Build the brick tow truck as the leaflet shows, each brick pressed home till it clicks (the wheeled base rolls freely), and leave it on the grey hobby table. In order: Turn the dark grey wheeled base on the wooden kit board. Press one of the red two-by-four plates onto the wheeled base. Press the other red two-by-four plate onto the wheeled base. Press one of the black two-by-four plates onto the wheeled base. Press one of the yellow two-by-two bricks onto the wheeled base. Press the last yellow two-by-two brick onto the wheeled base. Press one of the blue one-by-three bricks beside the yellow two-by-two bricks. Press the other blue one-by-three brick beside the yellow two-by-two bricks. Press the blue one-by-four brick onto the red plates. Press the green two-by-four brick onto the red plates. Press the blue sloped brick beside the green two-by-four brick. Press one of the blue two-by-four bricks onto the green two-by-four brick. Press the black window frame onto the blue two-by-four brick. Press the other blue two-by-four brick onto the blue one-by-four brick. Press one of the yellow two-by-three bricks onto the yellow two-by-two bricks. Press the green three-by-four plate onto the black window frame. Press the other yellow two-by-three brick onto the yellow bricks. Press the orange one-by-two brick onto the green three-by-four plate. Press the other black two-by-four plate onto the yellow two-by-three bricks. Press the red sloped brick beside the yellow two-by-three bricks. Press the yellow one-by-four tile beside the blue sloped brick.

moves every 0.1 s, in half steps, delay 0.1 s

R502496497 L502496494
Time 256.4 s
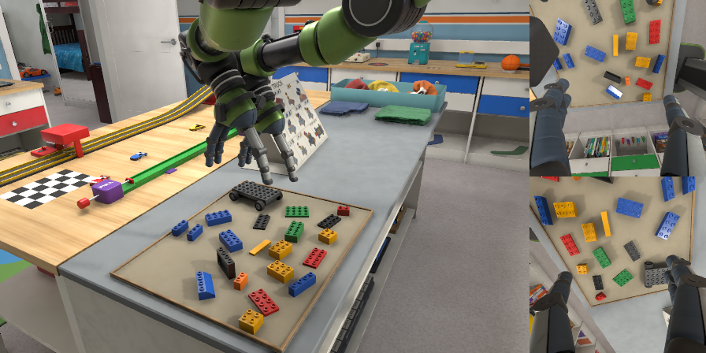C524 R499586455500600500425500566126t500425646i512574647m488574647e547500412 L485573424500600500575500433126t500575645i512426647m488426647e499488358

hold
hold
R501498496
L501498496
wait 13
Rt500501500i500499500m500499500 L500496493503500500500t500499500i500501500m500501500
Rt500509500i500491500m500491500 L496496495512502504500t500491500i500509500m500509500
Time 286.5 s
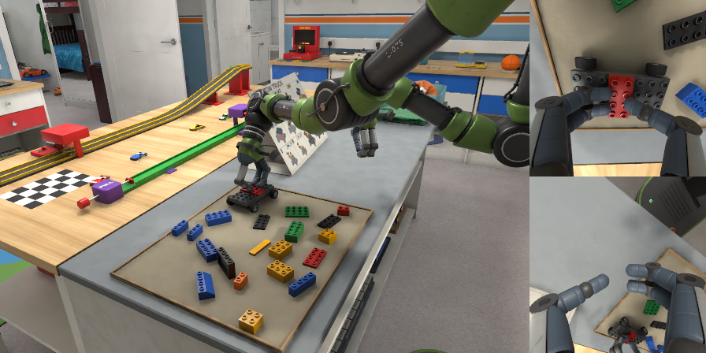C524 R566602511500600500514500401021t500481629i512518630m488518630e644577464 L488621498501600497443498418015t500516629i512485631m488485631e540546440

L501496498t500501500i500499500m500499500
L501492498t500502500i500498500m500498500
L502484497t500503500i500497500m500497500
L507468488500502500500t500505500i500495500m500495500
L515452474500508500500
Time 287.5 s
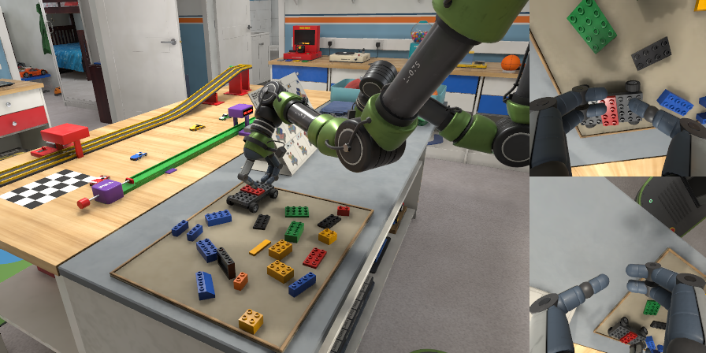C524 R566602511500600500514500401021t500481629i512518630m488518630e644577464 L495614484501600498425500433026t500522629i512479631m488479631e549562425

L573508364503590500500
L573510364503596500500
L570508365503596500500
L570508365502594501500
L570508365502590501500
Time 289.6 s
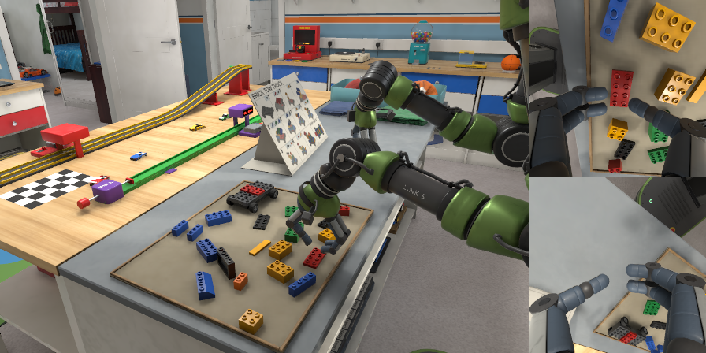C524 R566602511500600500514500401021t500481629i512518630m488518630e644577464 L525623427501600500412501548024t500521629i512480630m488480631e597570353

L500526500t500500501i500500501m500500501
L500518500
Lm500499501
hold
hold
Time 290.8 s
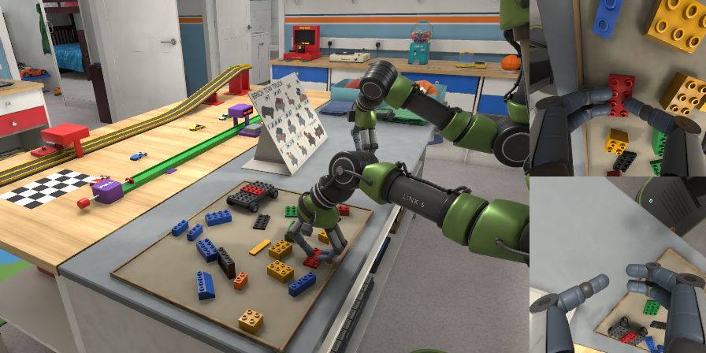C524 R566602511500600500514500401021t500481629i512518630m488518630e644577464 L525629427500600500412500548015t500516630i512485631m488485632e597570353

L501496498
L501490498
L502478501t500496498
L500460507500498500500
L490450530500490500500
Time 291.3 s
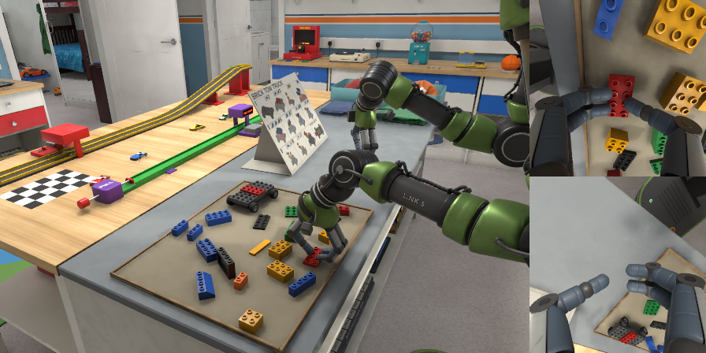C524 R566602511500600500514500401021t500481629i512518630m488518630e644577464 L525628427500600500412500548015t500516629i512485631m488485631e597570353

L476448565500474500500
L461458598500458500500
L452468619500444500500
L450478628500434500500
L449482630500426500500
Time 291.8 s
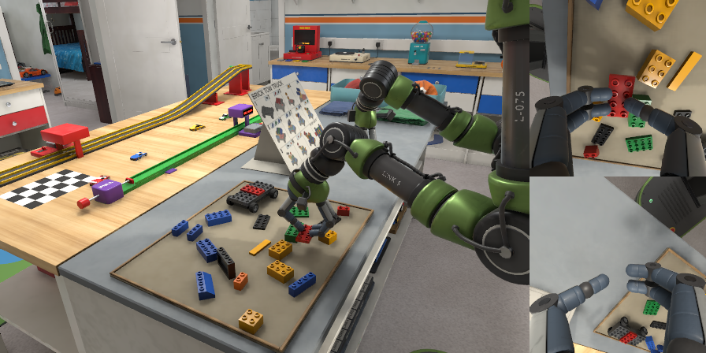C524 R566602511500600500514500401021t500481629i512518630m488518630e644577464 L520619440500600500405500531015t500516629i512485631m488485631e585575364

L451484631500420500500
L449484630500416500500
L449484630500414500500
L449484630500414500500
L450484628500416500500
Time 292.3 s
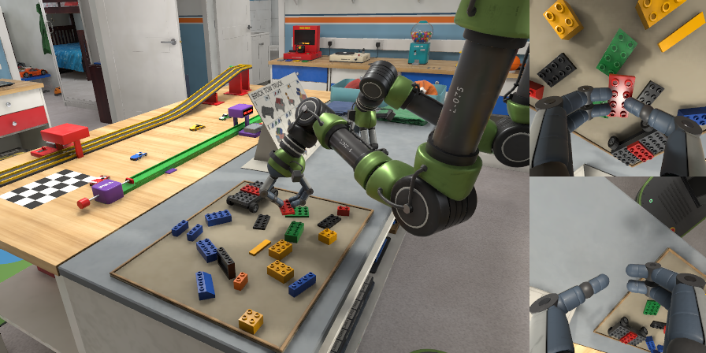C524 R566602511500600500514500401021t500481629i512518630m488518630e644577464 L510617466501600500403501476015t500516629i512485631m488485631e566575395

L450484628500420500500
L449486627499428502500
L448488628499434502500
L454494613499448502500
L463502588502462501500
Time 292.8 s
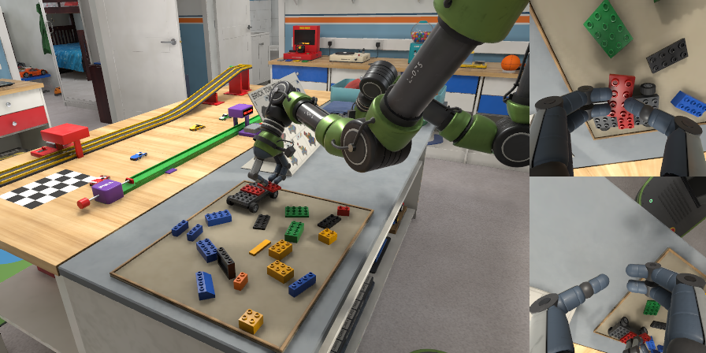C524 R566602511500600500514500401021t500481629i512518630m488518630e644577464 L499614493500600499429500429015t500516629i512485631m488485631e550560429

L479510554502478501500
L491512526
L497510508
hold
hold
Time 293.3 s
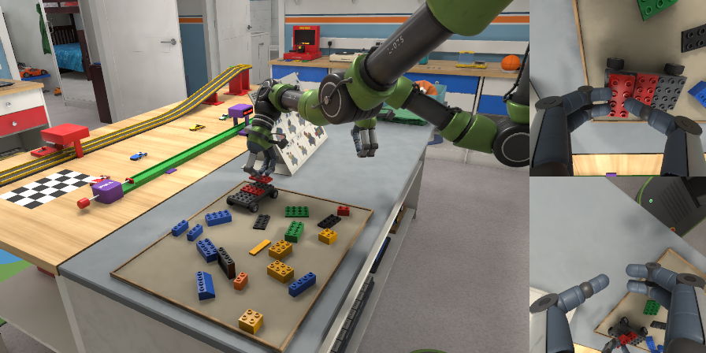C524 R566602511500600500514500401021t500481629i512518630m488518630e644577464 L494616506500600500443499418015t500516629i512485631m488485631e542544444

hold
hold
L496510495
L493520490498498499500
L491522488
L494516491
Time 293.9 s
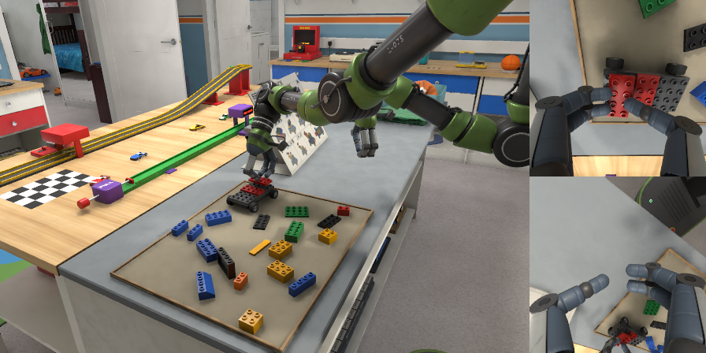C524 R566602511500600500514500401021t500481629i512518630m488518630e644577464 L493618505500600500443500418015t500516629i512485631m488485631e542543444

hold
L501504496
L502504497
L502504497
hold
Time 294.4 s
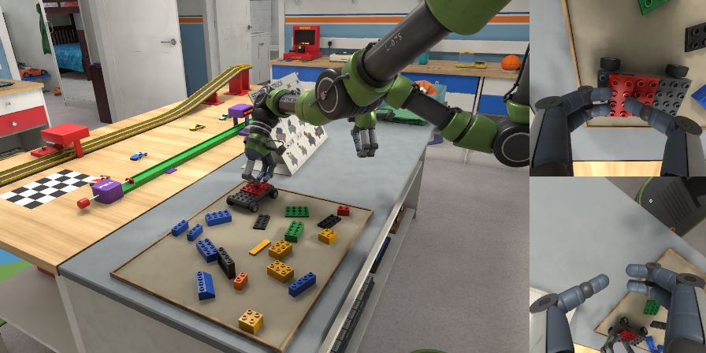C524 R566602511500600500514500401021t500481629i512518630m488518630e644577464 L493620504500600499444499417015t500516629i512485631m488485631e541542445

hold
hold
L502508497
L501514496
L502522494
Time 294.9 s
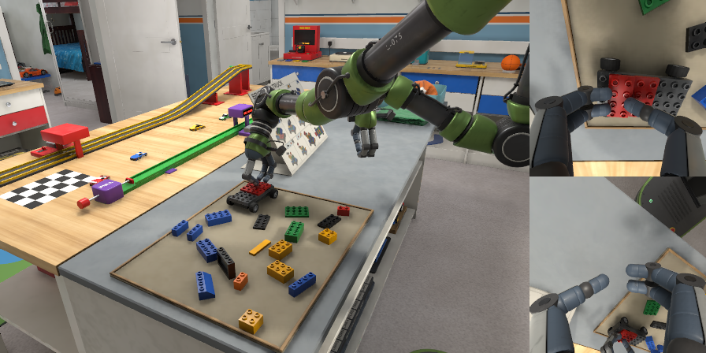C524 R566602511500600500514500401021t500481629i512518630m488518630e644577464 L493620504500600499444499417015t500516629i512485631m488485631e541542445

L503528492
L503536492
L504538491
L504536491
L503534490
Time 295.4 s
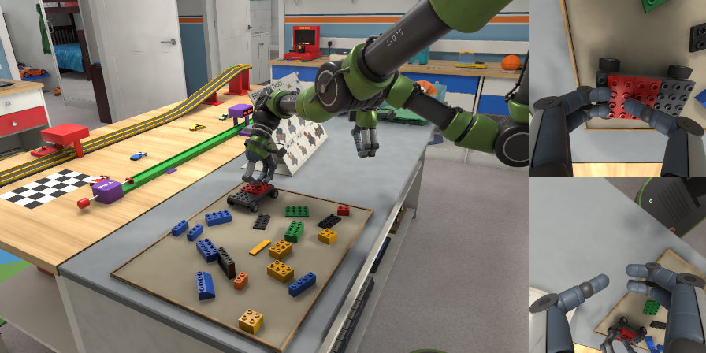C524 R567602511500600500514500401021t500481629i512518630m488518630e644577464 L493622505499600500444499417015t500516627i512484629m488484630e540539447

L502524491
L502514491
L500504493
L500498493
L501496496
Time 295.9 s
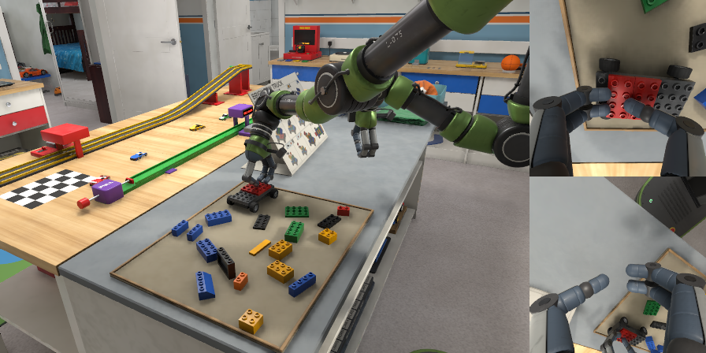C524 R566602511500600500514500401021t500481629i512518630m488518630e644577464 L493622504500600499444499417015t500516627i512484630m488484630e540540446

hold
hold
L502500497
hold
hold
L502498497t500498499i500502499m500502499
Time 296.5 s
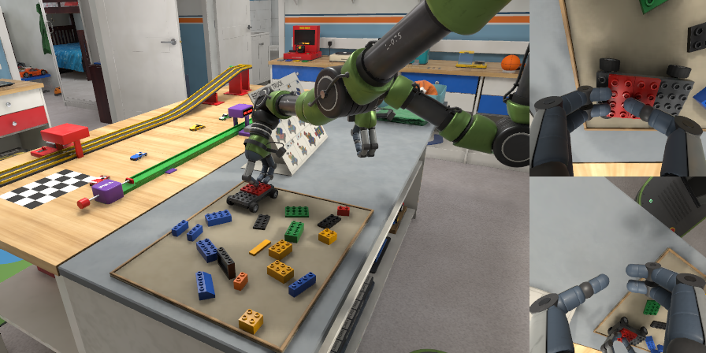C524 R566602511500600500514500401021t500481629i512518630m488518630e644577464 L493621504500600499444499417015t500516629i512484631m488484631e541541445

Lt500500501i500501500m500501500
L502494497t500502500i500498500m500498500
L501488496502500501500t500503500i500497500m500497500
L499474494511496508500t500505500i500495500m500495500
L498462489522490514500t500510500i500490500m500490500
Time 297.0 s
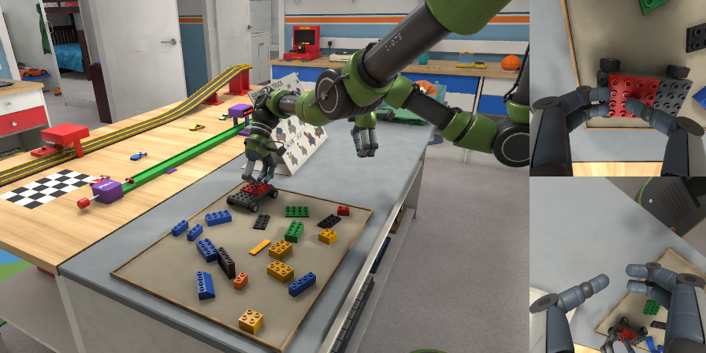C524 R566602511500600500514500401021t500481629i512518630m488518630e644577464 L493620504500600499444499417019t500518629i512482631m488482631e541542445

R497502490500498500500 L497452480533476520500t500517506i500483505m500483505
R485508471500492500500 L493452467549450522500t500523516i500477516m500477516
R470516447500484500500 L488456456561426522500t500517514
R453526419500470500500 L486462449572408514500
R442534398500460500500 L484468448575400504500t500503503m500498502
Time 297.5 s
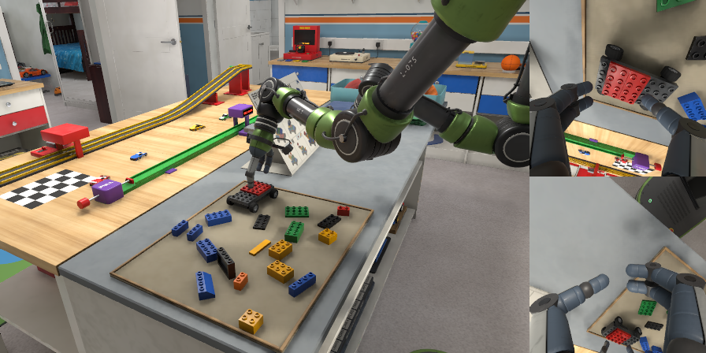C524 R564603506500600500519500402021t500481629i512518630m488518630e644577463 L491612500482595526468519407070t500543644i512457646m488457646e548559429

R436538386500450500500 L483472449574398491500
R433540384499444502500 L482474451570398480500
R433540384499440502500 L481476453564396468500
R433540384499440502500 L482476454560396458500
R433542384499444502500 L481478455553396447500
